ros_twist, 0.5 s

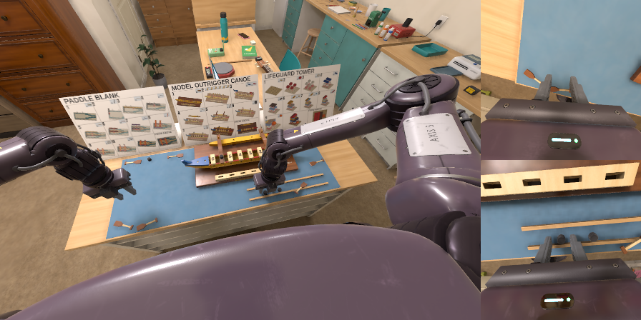R 364 -174 41, 0 0 -100, 1 -100 0, 34. L 417 348 127, 0 0 -100, 24 -97 0, 34. Base. Camera 124 -13 685, 53 -11 -84, -20 -98 0

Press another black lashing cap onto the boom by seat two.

right_twist: {linear: {x: -0.001, y: -0.001, z: -0.025}, angular: {x: 0.00, y: 0.00, z: 0.00}}
right_gripper: {position: 0.034}
left_twist: {linear: {x: 0.000, y: 0.000, z: 0.000}, angular: {x: 0.00, y: 0.00, z: 0.00}}
left_gripper: {position: 0.034}
cmd_vel: {linear: {x: 0.000, y: 0.000}, angular: {z: 0.000}}
